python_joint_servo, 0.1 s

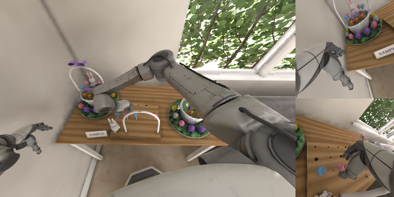R joints 86 15 -96 82 -113 98 -33, 545 12 134, 0 0 -100, 50 -86 0, 49, tips 13 18 134, 26 84 135, 7 83 136, -11 44 71. L joints -12 58 0 135 38 -72 35, 465 442 185, 0 0 -100, -100 0 0, 104, tips 9 10 133, 25 -112 135, 6 -113 135, -11 -113 131. Torso joints 785. Base. Head -17 49. Camera 129 -20 721, 63 -20 -75, -29 -96 0
right.servo_j([1.500, 0.268, -1.667, 1.440, -1.968, 1.706, -0.574])
right.gripper.move(0.049)
right.move_thumb(0.013, 0.018, 0.134)
right.move_index(0.026, 0.084, 0.135)
right.move_middle(0.007, 0.083, 0.136)
right.move_ring(-0.011, 0.044, 0.071)
left.servo_j([-0.202, 1.010, -0.004, 2.348, 0.655, -1.257, 0.617])
left.gripper.move(0.104)
left.move_thumb(0.009, 0.010, 0.133)
left.move_index(0.025, -0.112, 0.135)
left.move_middle(0.006, -0.113, 0.135)
left.move_ring(-0.011, -0.113, 0.131)
torso.move(0.785)
base.move(0.000, 0.000, 0.000)
head.move(-0.298, 0.851)

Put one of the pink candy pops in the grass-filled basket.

right.servo_j([1.489, 0.263, -1.675, 1.429, -1.977, 1.696, -0.575])
right.gripper.move(0.045)
right.move_thumb(0.014, 0.022, 0.134)
right.move_index(0.026, 0.081, 0.135)
right.move_middle(0.007, 0.079, 0.136)
head.move(-0.296, 0.851)
